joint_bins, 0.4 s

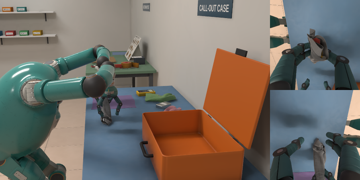R joints 120 69 -72 124 -76 91 82, 419 -135 889, 0 0 -100, -100 0 0, 60, tips 0 -39 146, 12 38 147, -12 38 147. L joints 130 52 -79 117 -75 86 94, 401 29 888, 0 0 -100, 100 1 0, 17, tips 0 18 144, 12 -17 146, -12 -15 146. Torso joints 343. Base. Camera 346 -1591 1419, 13 95 -27, 99 -14 -1

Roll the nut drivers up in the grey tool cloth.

128 128 128 128 128 128 128 121 128 128 128 128 128 128 128 128 128 125 141 129 135 128 129 122 3 128 128 128 128 128 128 128 128 128 128 128 128 128
